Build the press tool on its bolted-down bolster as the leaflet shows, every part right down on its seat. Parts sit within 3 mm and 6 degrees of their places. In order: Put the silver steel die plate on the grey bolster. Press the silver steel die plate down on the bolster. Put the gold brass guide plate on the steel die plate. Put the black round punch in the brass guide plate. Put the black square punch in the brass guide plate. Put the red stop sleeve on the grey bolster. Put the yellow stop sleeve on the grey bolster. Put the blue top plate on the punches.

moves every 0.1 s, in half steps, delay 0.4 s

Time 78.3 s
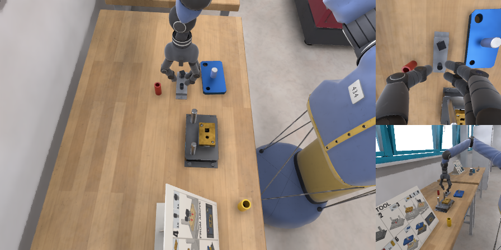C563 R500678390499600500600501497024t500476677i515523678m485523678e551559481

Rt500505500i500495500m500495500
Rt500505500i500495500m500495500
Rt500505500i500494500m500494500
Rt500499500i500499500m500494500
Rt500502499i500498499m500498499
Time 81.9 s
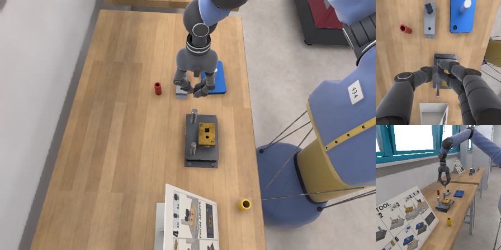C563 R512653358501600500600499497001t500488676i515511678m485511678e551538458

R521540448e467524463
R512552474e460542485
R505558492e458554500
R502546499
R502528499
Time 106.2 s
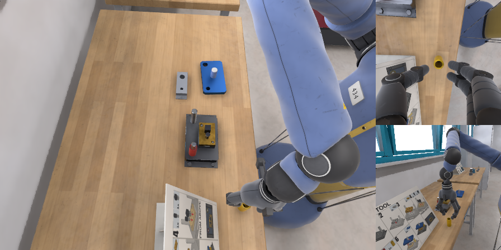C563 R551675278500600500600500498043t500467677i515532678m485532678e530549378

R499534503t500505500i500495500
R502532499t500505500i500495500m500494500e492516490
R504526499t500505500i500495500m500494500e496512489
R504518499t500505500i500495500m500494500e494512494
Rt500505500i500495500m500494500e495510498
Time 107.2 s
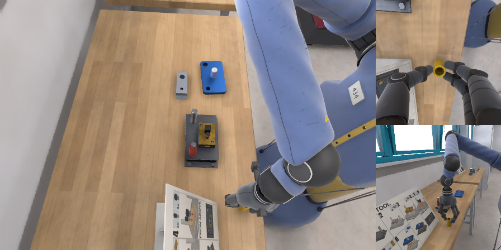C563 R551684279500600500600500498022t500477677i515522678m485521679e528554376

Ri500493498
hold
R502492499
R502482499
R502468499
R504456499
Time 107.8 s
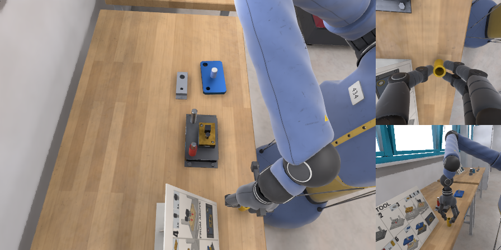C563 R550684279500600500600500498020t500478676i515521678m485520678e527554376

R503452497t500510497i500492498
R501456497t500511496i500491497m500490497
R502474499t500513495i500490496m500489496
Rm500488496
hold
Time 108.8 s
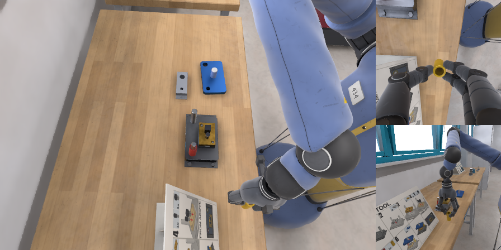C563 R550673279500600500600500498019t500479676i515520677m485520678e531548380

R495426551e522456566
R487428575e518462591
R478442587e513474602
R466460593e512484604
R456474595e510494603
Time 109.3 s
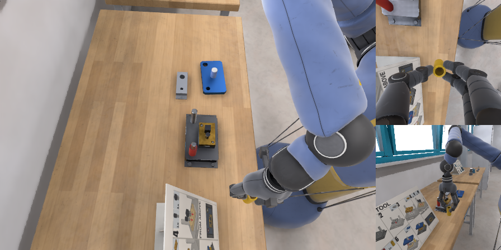C563 R550663284499600500600501498019t500479676i515520678m485520678e533543384

R447482594e509502601
R444490593e510506597
R444494591502500499500e510508592
R442496591e511512590
R442496591500500500500e514514586
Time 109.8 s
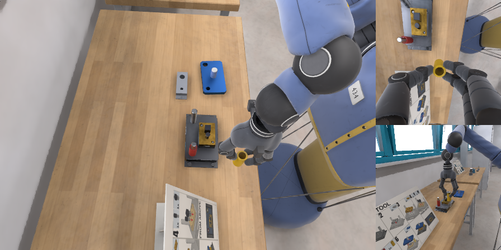C563 R541651309499600500600501498019t500479676i515520678m485520678e538536411

R441496590e517514583
R443496589e531494568
R445500584e539482554
R456502567e528492543
R472508546e509508531
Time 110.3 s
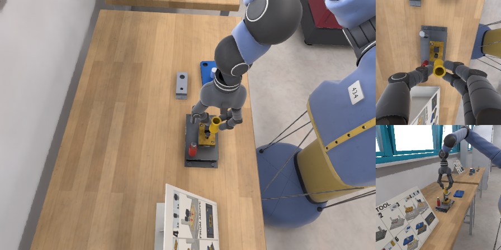C563 R524650334501600499600499498019t500479676i515520678m485520678e541539438

R487516522e497514516
R497520503e491514503
R501520497e489512500
R503516497
R504508499
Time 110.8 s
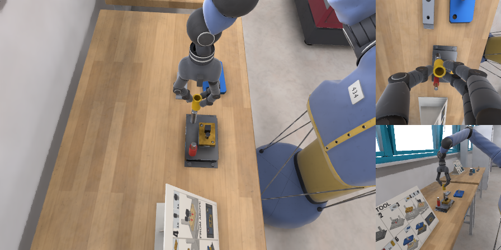C563 R512652353501600499600499498019t500479676i515520678m485520678e548538453

hold
hold
hold
R501502497
R501508497
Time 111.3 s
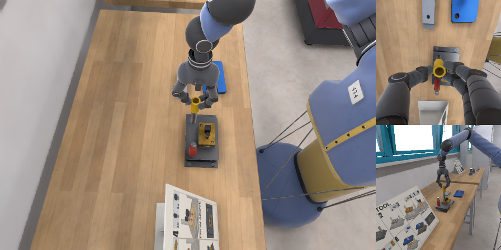C563 R511657353500600499600500498019t500479676i515520678m485520678e546540453

R501508497499500498500
R503504497
R504506499
R504512499
R502526499
R501538497
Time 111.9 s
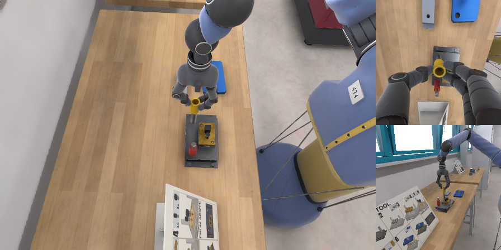C563 R511659353501600499600499498019t500479676i515520678m485520678e545541453

R501548497e480524492
R502552499
R504546499
R504536499
R504524499
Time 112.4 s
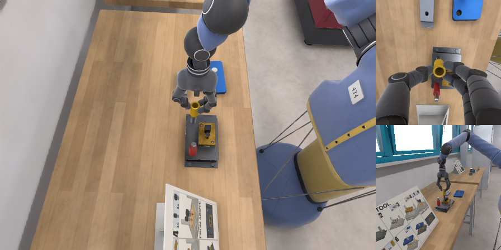C563 R511665353501600499600499498019t500479676i515520678m485520678e542545452

R504514499
R501506497
hold
hold
Rt500510496i500492497m500492497
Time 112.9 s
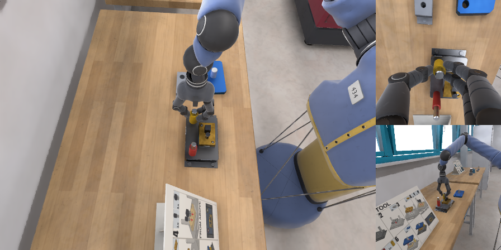C563 R511677353501600499600499498019t500479676i515520678m485520678e538551451

R502498499t500503499i500497499m500497499
R502496499t500499500i500501500m500501500
R504494499t500498500i500502500m500502500
R503484497503500501500t500497500i500503500m500503500
R501470497t500496500i500504500m500504500
R501448497t500494500i500506500m500507500e520472501
R505430502501500502500e529464509
R511428517e534468524
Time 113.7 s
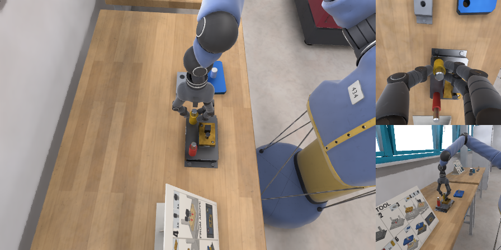C563 R511678353501600499600499498024t500476676i515522678m485522678e537552451

R517440536m500501500e538478541
R527460563500498500500i500501500e545492565
R535482585502496499500e547506583
R540498594501496497500e550516590
R541508596501496497500e551522592
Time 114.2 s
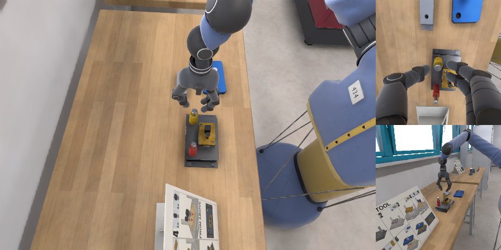C563 R512662356499600500600501498036t500470676i515528678m485529678e544543453

R540516594502496499500e550530590
R540522594502496499500e550536590
R540528592502496499500e548544587
R537534591502496499500e550550584
R536540581502496499500e544554575
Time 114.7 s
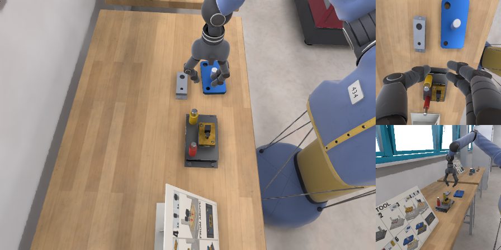C563 R522660380500600499600500501037t500470676i515529678m485529678e558545476

R532544569e536552564
R521540546
R511530519
R506516504502498499500
hold
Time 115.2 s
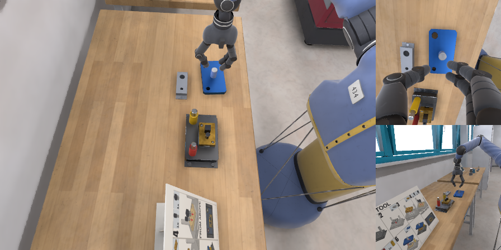C563 R532670404500600499600500505037t500470676i515529678m485529678e572557499

hold
hold
R497510492t500503500i500496500m500496500
R493524488t500504500i500495500m500495500
R497530491t500504500m500495500
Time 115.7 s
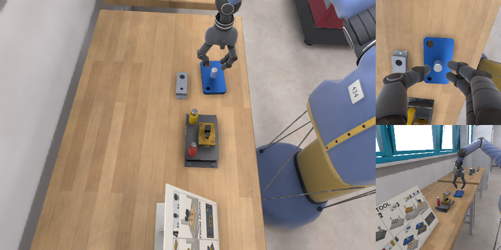C563 R533676409500600500600500506037t500470676i515529678m485529678e574563505

R501528496503500501500t500504500i500495500m500495500
R504520499t500504500i500495500m500495500e494510500
R504514499t500504500i500495500m500495500e499508504
Rt500504500i500495500m500495500
R501500497t500504500i500495500m500499500
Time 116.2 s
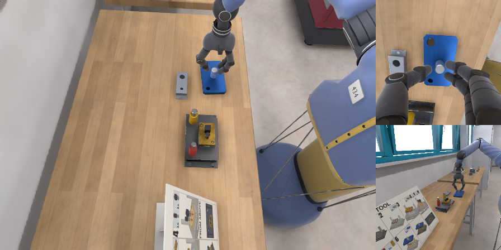C563 R532682408501600500600499506028t500474676i515524678m485524678e571564503

Rt500504500i500495500
Rt500501500i500501500
Rt500508497i500493497m500490497
Rt500516493i500486494m500484494
Rt500517493i500484494m500483494
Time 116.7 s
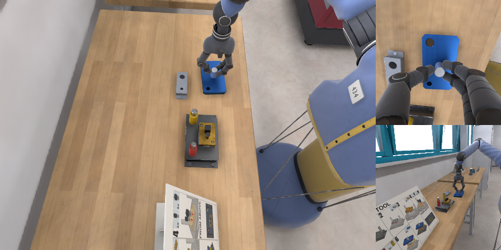C563 R532685408500600501600500506017t500480676i515518678m485520679e569565502

R502496499t500517492m500484494
R502490499t500517492i500485494m500484494
R501480497t500518492m500484494
R501464497t500521490i500483493m500482492
R503450497t500523489i500481492m500480492
R503444497t500524488i500480491m500479491e525480510
R503450497e519484506
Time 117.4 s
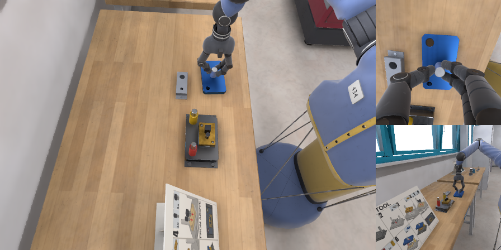C563 R532684408500600501600500506012t500482676i515516677m485517678e569565502

R501470497e510494505
Re504502505
R501494497
hold
hold
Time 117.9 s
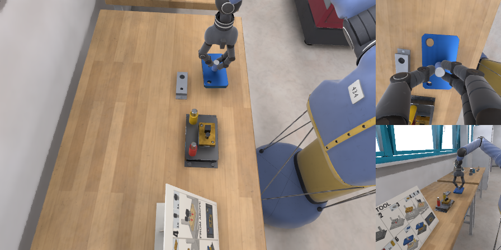C563 R533673408500600501600500506012t500482675i515515677m485517678e573560503

hold
R502474495498502501500
R500454489
R495434468e504466482
R490426442500502500500e491448457
R484428421e476444441
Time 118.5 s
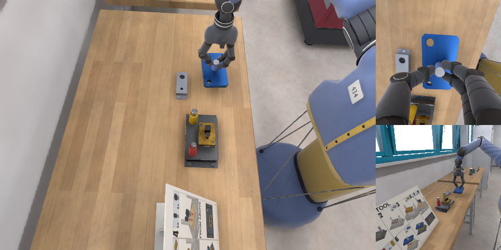C563 R532673408500600501600500506012t500482675i515515677m485517678e573560503

R482440409499504498500e465450432
R478452399e457456422
R480466397498504501500e454464419
R481476394498504501500e450472416
R480482392497504499500e450478414
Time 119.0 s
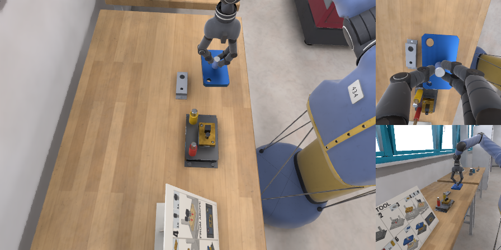C563 R530658397500600500600500504011t500482675i515515677m485517678e572549494

R478488393497504499500e450486414
R478492393e452490413
R479494395498504501500e453494413
R481494401498504501500e459498417
R486496420e468502435
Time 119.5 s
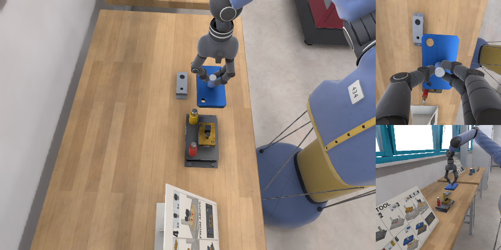C563 R524650368501600500600499500011t500482675i515515677m485517678e558538468

R490502442498502501500e475506454
R495510470e482512479
R499516492e486516497
R500516500e489516504
R502512499e491512503
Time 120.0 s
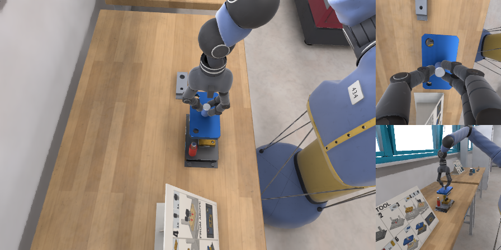C563 R518650341502600500600498498011t500482675i515515677m485517678e547535443

R504506499e495508504
Re499504503
hold
hold
hold
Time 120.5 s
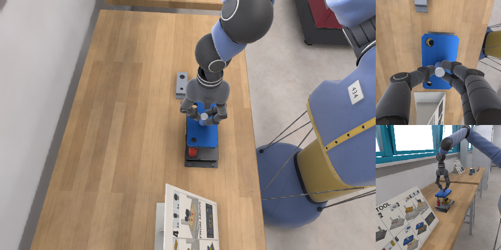C563 R517655338502600499600498497011t500482675i515515677m485517678e543537440

R503498497499498498500
R505502496
R504504499
R504504499
R504504499
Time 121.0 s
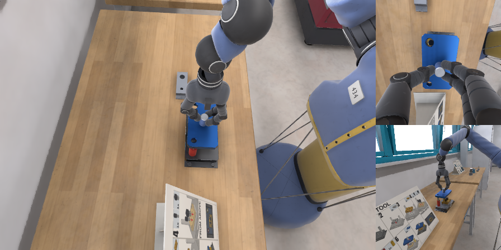C563 R517656338502600499600498497011t500482675i515515677m485517678e543537440

R503506497
R501514497
R502520499
R502520499e491512499
R503516497e492510496
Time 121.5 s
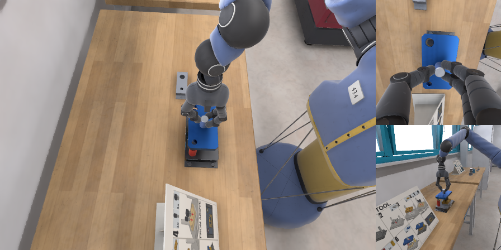C563 R518659338502600499600498498011t500482675i515515677m485517678e542539440

R503506497e493508498
Re496506501
hold
R502496499
R502500499t500518492i500485494m500484494
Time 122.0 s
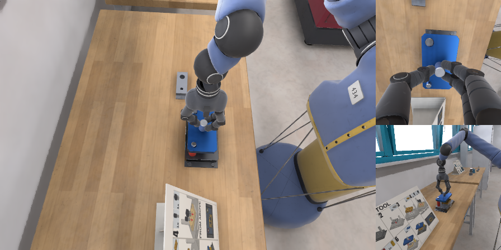C563 R518665337502600499600498498011t500483675i515515677m485517678e539542439

Rt500506497i500495498m500494498
R502498499t500499500i500501500m500501500
R502496499t500498500i500502500m500502500
R502494499t500497500i500503500m500503500
R504486499501500502500t500496500i500504500m500503500
R503476497502500506500t500488500i500514500m500513499
R503460497t500480501i500521500m500522499
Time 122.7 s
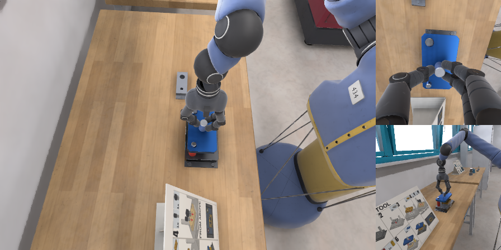C563 R518665338502600499600498498015t500481675i515517678m485519678e539542439

R502446499m500517500e525472504
R494432513m500509500e531468516
R484428527i500504500e533472526
R476438539e531482533
R473454544e526490531
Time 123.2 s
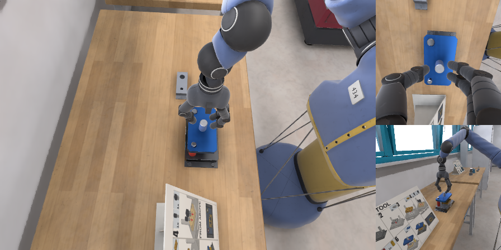C563 R518658338500600499600500498049t500464676i515534678m485536678e541539439

R479468535e517494524
R487478522
R495490508
hold
hold
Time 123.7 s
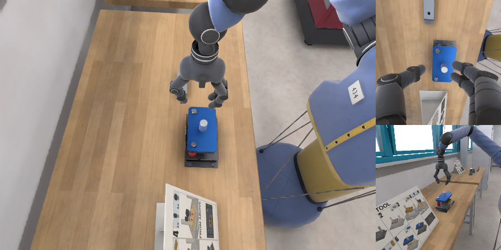C563 R512643347500600499600500498060t500459676i515540678m485541678e550533447

hold
hold
hold
hold
hold
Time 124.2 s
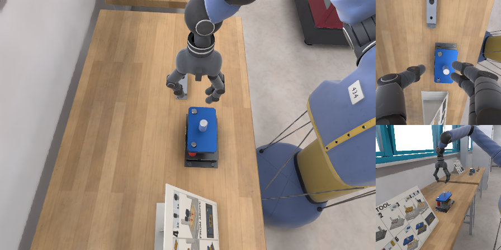C563 R510642349500600500600500498060t500458676i515540678m485541678e552532449

hold
hold
hold
hold
hold
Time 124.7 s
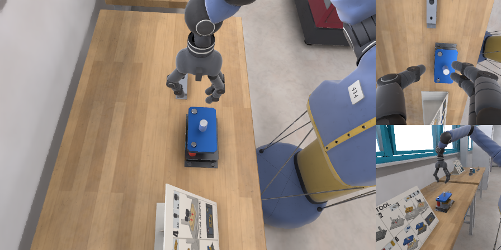C563 R510642349500600500600500498060t500458676i515540678m485541678e552532449

hold
